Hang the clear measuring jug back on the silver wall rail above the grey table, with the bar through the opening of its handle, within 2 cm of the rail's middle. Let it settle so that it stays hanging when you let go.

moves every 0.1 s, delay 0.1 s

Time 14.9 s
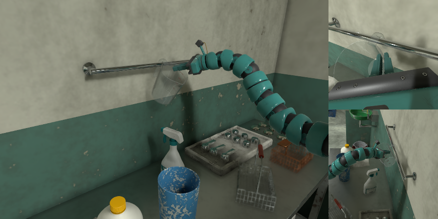C520 R511539500413525543537476590007e595557439

R500502499
R501501499
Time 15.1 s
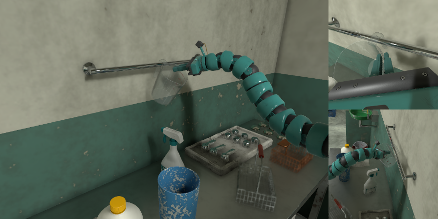C520 R511539500413524543538476589007e595558439

R501502499
R500498498500500500500
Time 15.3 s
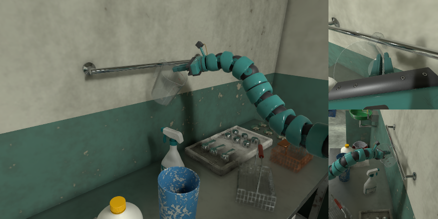C520 R511539501413523543538475589007e595559439

hold
hold
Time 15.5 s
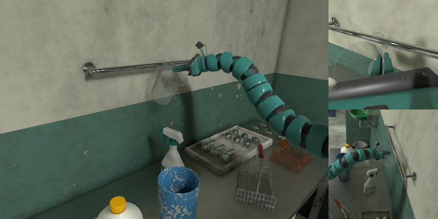C520 R510540501413523543538476589007e595559439

hold
hold
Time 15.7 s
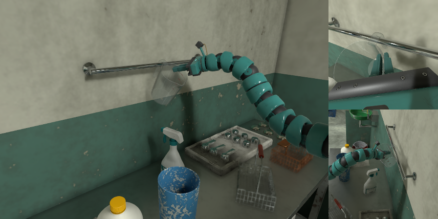C520 R511539501413523543538476589007e595559439

hold
R500499498500500500529
hold
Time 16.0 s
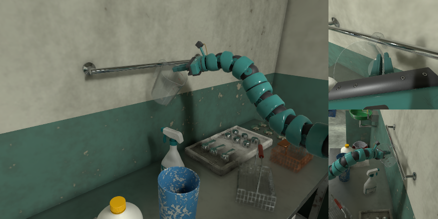C520 R510539501413524543538475589007e595558439

hold
hold
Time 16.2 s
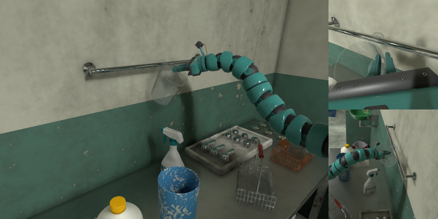C520 R510539501413524543538475589024e595558439

hold
hold
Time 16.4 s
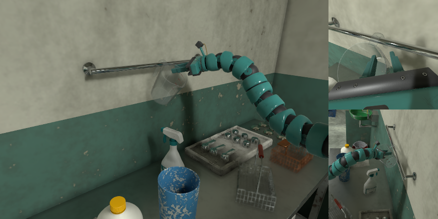C520 R510539501413524543538476589036e595558439

hold
hold
R502498497
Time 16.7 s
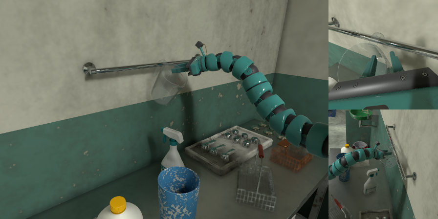C520 R510539501413524543538476589036e595558439

R507497494
R514495491500500500508
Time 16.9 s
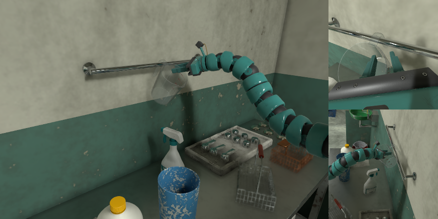C520 R511539500413524543538476589036e595559439

R521493486
R526492482498500499526
